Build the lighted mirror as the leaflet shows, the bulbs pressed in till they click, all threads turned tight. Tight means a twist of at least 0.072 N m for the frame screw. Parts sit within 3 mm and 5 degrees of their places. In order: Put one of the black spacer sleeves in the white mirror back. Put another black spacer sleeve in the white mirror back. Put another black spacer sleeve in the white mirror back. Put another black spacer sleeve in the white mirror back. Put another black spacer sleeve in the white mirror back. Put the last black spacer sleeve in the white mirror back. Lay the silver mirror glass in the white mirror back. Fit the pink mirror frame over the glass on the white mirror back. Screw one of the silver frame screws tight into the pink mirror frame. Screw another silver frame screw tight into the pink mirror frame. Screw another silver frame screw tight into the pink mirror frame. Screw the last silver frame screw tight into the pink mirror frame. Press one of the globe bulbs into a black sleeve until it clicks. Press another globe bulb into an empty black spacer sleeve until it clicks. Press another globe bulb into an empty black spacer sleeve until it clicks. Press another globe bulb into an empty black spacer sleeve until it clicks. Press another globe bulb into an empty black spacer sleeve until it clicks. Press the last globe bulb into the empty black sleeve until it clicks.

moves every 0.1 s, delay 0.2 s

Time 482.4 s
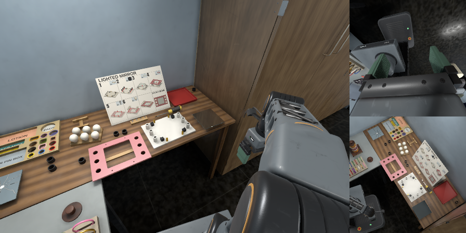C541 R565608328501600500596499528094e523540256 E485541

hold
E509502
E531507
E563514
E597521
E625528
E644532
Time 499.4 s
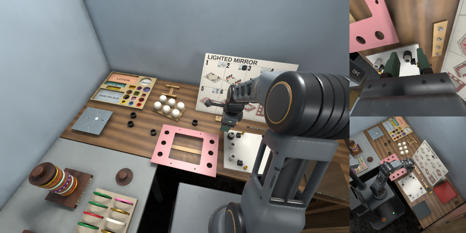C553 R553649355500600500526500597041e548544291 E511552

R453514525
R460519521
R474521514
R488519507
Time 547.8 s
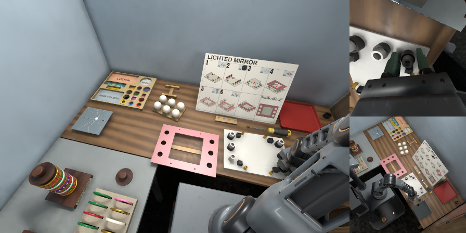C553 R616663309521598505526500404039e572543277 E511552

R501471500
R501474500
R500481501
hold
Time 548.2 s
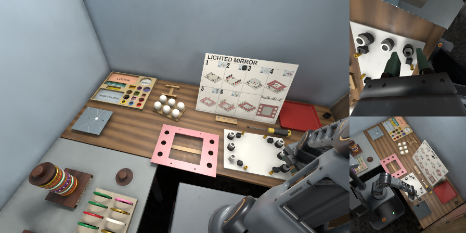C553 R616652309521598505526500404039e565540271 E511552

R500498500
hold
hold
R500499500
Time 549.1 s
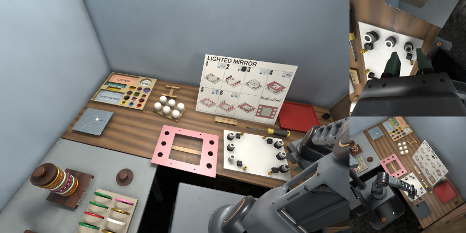C553 R616648309521598505526500404039e562538268 E511552

R500476500e499478499
R500479500e501479500
R500479500e501479500
R500479500e501479500
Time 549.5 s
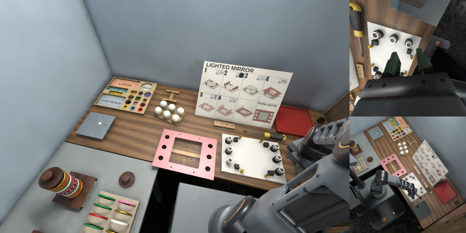C553 R616647309521598505526500404039e561538267 E511552

R500479500e501479500
R500481500e502479502
R500488500e504483504
hold
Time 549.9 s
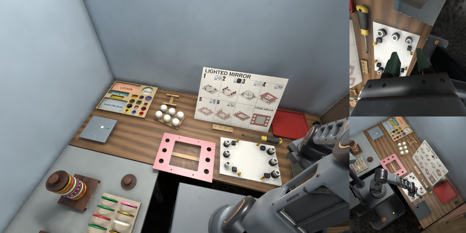C553 R616647309521598505526500404039e561538267 E511552

R500500500
R500499500
hold
hold
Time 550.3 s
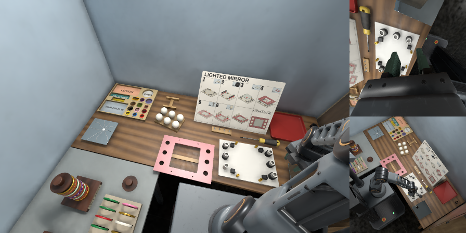C553 R616649309521598505526499404039e563538269 E511552

B502500500
B509500500
B521500500
B535500502
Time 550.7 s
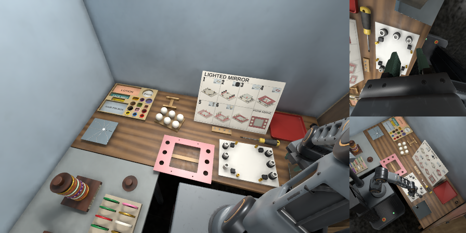C553 R616649309521598505526500404039e562538268 E511552

B547500504
B556501504
B563501504
B565501502
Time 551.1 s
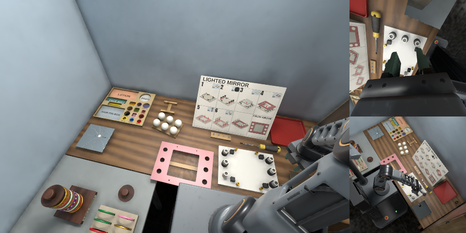C553 R616649309521598505526500404039e562538268 E511552

B564501501
B559501500
B553500500
B543500499
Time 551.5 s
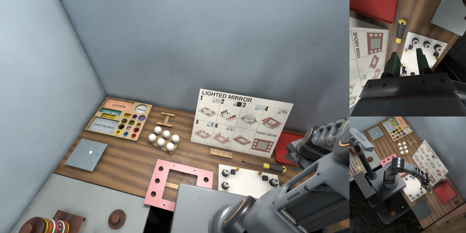C553 R616649309521598505526500404039e562538268 E511552

B531500499
B517500500
hold
hold
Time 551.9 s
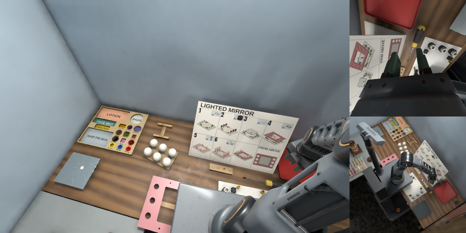C553 R616649309521598505526499404039e562538268 E511552

hold
hold
hold
hold
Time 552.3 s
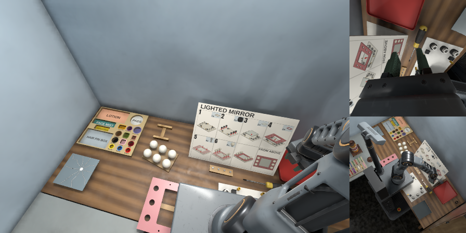C553 R616649309521598505526500404039e562538268 E511552

B500500500 E493500
E472500
E441500
E407501
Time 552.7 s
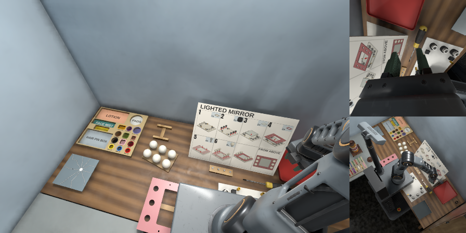C553 R616649310521598505527500404039e562538268 E511552

E377501
E357501
E349501
E355501
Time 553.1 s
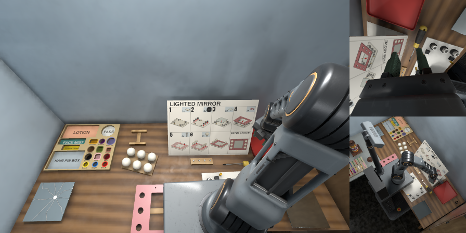C553 R585649342518598512555500417039e547538286 E493553

E373501
E401500
E437500
hold
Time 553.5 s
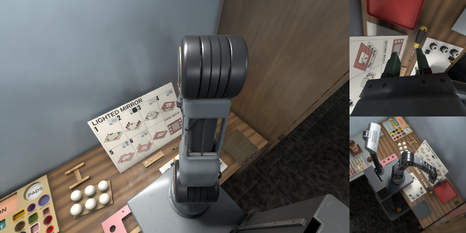C553 R506649372508598520593500464039e507538304 E458553

hold
hold
hold
hold
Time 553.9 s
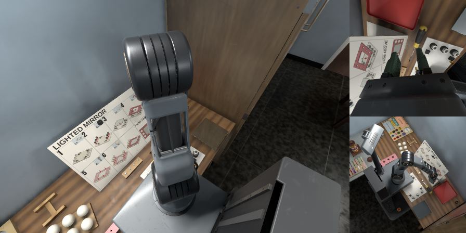C553 R475649370504598521599500485039e491538304 E445553

hold
R502503509
R505508520501500500500
R508513535502500500500
R511517546503500500500
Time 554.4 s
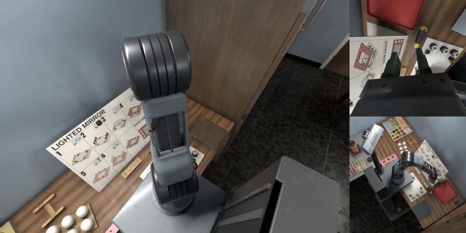C553 R475649371504598521599500485039e490538305 E445553

R513521555504500499500
R514523561504500499500
R514523563504500499500
R515523563504501500500
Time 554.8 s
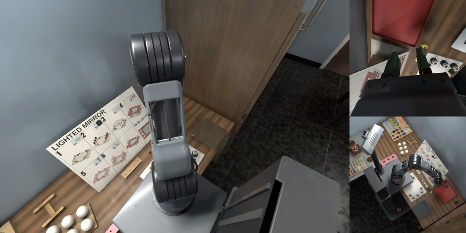C553 R479656389504597525599500485039e489545321 E445553

R515523563505501500500
R515523563505500500500
R515524564505500499500
R515523563504500499500
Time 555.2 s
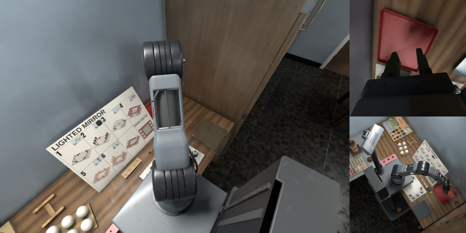C553 R485665414505595529599500484039e490559339 E445553

R514522559504500499500
R512520552504500500500
R508520535503500500500
R504519518
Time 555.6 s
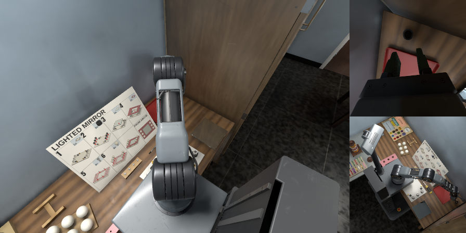C553 R491675440506594534599500484039e492580353 E445553

R501512506502500500500
R500504502
hold
hold
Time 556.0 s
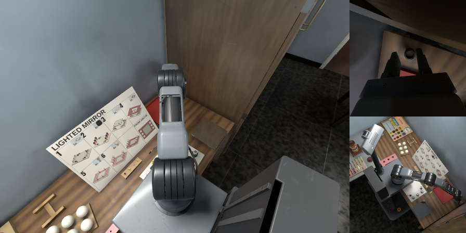C553 R493682450506593536599500484039e493594358 E445553

hold
hold
R500504499
R500510497
R500516497
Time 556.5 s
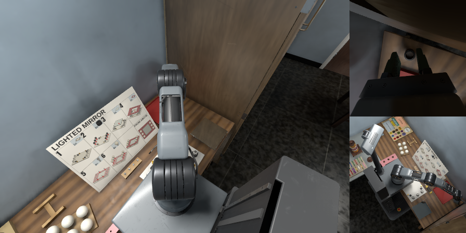C553 R493682450506593537599500484039e493593358 E445553

R500518497500499499500
R500517498
R500513499500500500500
R500507500
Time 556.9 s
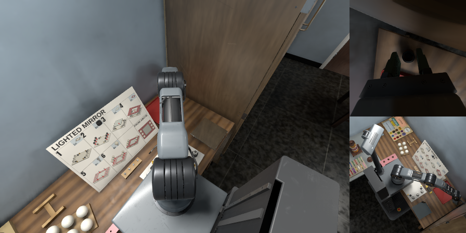C553 R493689449506593537599500485039e493596359 E445553

hold
hold
R500500500500500500487
hold
hold
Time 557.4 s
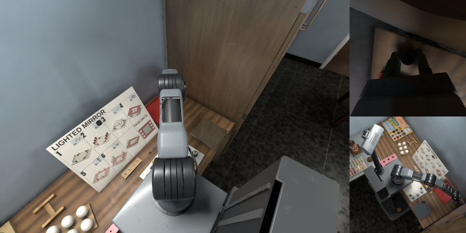C553 R493691449506593537599500484039e493599359 E445553

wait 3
R500500500500500500494
hold
hold
R500492500
R500484498
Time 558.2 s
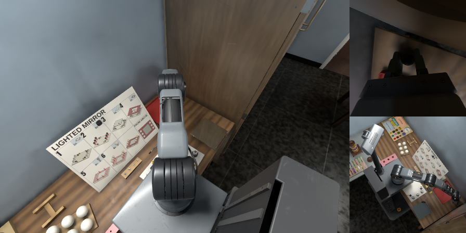C553 R493691449506593537599500485029e493599359 E445553

R500474491
R500470483
R501468474
R501473469
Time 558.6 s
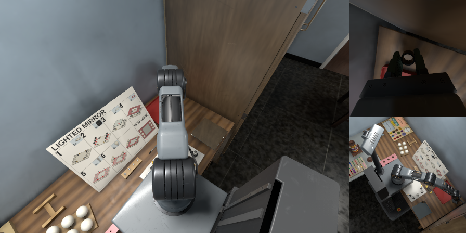C553 R493684446506593537599500485029e493593358 E445553

R501479473
R500487481
R500494491
R500498497
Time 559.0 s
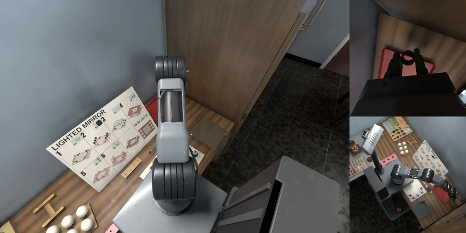C553 R494674435506593538599500485029e494576351 E445553

hold
hold
B498500500
B491500500
B481500500
